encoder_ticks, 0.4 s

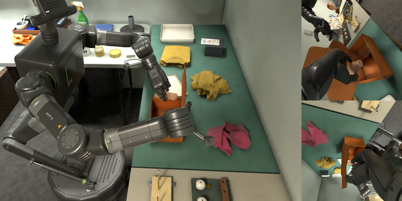R joints 95 41 -62 55 121 -99 140, 616 -214 1019, 24 96 -14, -43 -3 -90, 30, tips 15 15 124, 16 78 125, 6 43 74, -10 41 66, -21 39 60. L joints 84 22 -64 107 56 -76 -5, 523 -27 921, 42 13 -90, -27 96 1, 27, tips 15 -18 124, 15 -74 125, 6 -45 63, -10 -42 56, -22 -42 51. Torso joints 192. Base. Camera 606 -821 1609, -13 73 -67, 99 15 -3
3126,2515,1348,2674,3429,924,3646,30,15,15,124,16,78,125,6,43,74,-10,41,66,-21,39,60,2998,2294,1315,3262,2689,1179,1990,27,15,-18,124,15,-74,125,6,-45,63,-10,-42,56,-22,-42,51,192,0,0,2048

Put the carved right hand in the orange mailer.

3126,2515,1348,2676,3429,925,3646,31,15,15,124,16,79,125,6,43,74,-10,41,66,-21,39,60,2997,2254,1306,3223,2677,1194,1982,11,15,-28,122,16,-65,123,6,-44,63,-11,-42,57,-21,-41,52,192,0,0,2048
